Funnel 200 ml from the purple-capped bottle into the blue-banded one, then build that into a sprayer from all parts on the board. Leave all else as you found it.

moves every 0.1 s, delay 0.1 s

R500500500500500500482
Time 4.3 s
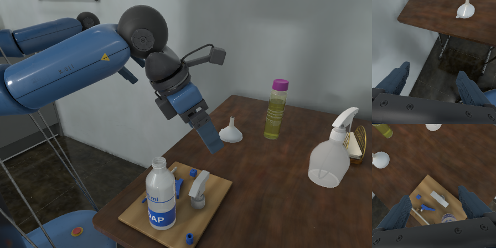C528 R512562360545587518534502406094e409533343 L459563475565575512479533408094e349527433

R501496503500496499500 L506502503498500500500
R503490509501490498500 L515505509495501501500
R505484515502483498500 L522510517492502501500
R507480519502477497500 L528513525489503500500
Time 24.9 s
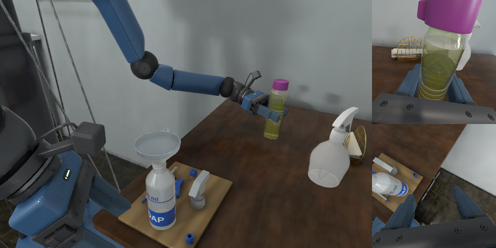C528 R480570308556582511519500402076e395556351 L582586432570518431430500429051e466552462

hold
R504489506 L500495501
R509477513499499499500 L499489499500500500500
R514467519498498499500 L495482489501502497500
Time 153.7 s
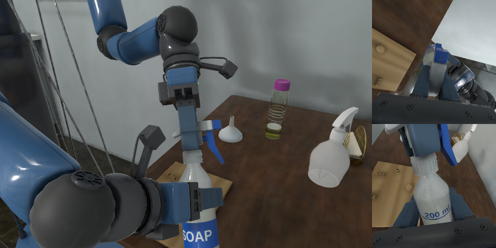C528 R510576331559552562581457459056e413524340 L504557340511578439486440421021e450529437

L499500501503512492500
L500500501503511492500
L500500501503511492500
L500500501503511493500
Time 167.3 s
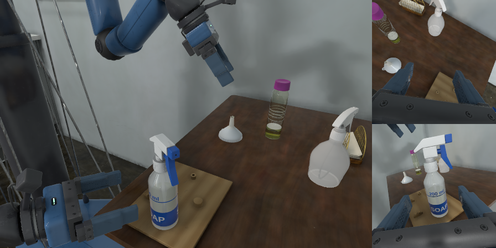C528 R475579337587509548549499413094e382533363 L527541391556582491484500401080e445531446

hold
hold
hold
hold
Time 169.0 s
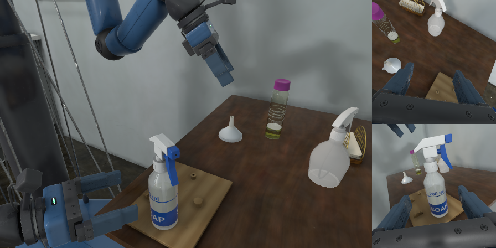C528 R475579337587509548549499413094e382533363 L527541391556582491484500401080e445531446

done
